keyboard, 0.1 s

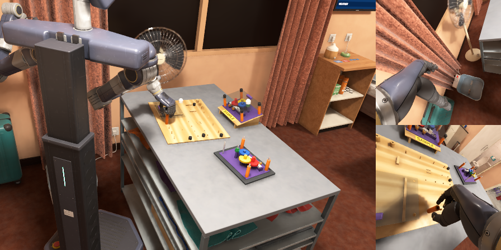R -25 860 1511, 0 100 0, 97 0 -24, 14, tips 15 27 124, 15 68 125, 6 43 74, -10 40 66, -22 39 60. L -734 600 1650, 0 100 0, -28 0 -96, 96, tips 15 12 123, 21 -106 124, 4 -106 125, -13 -107 122, -28 -104 102. Base. Camera 924, 5 52 86, 99 -10 0

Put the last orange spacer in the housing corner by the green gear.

R> x4 thumb 0 4 0 index 0 -4 0
